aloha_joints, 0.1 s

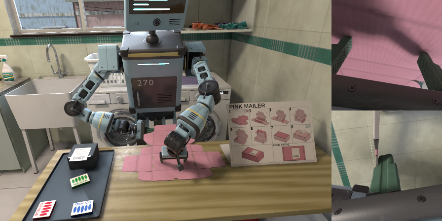R joints 38 47 -96 115 38 19 60, 159 0 798, 15 98 -10, 12 -11 -99, 0. L joints 95 6 -109 52 113 -89 42, 457 73 798, -54 1 -84, -2 -100 0, 100. Torso joints 460. Base. Camera 1301 -10 1440, -91 6 -40, 7 100 -2
[1.654, 0.109, -1.898, 0.916, 1.981, -1.546, 0.731, 0.91, 0.655, 0.827, -1.683, 2.014, 0.670, 0.324, 1.045, 0.00, 0.460, 0.000, 0.000, 0.000]

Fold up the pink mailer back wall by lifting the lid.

[1.642, 0.107, -1.905, 0.912, 1.970, -1.525, 0.736, 0.91, 0.666, 0.885, -1.623, 2.142, 0.696, 0.286, 1.040, 0.00, 0.460, 0.000, 0.000, 0.000]
